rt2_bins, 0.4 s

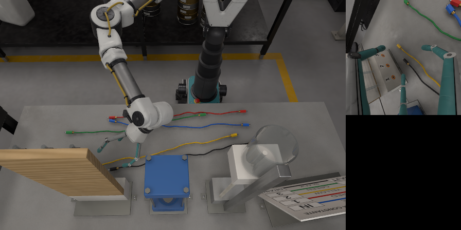R 667 -439 878, 20 -64 -74, -23 71 -67, 119, tips 0 -65 200, 57 33 200, -57 33 200. Base. Camera 980 -196 1738, -50 -2 -87, -4 100 0

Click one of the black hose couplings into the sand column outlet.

0 147 130 98 128 128 118 132 128 140 128 118 122 128 138 122 128 128 128 128
